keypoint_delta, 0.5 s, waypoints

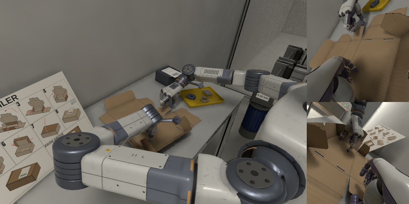R 109 650 874, -25 94 -22, -70 -33 -63, 30, tips 16 15 107, 16 76 107, 6 44 74, -10 40 66, -22 39 59. L 29 659 675, 0 100 0, 3 0 -100, 48, tips 14 -3 124, 15 -89 124, 6 -44 74, -10 -40 66, -22 -39 59. Base. Camera 675, 4 57 82, 100 -7 0

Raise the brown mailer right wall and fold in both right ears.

R488480492473492475483483484t499503499i500500500m500500501r500500499l500500500 L498519498500500516501500486t500487500i501505501m500500500r500500501l500500501 B500500500
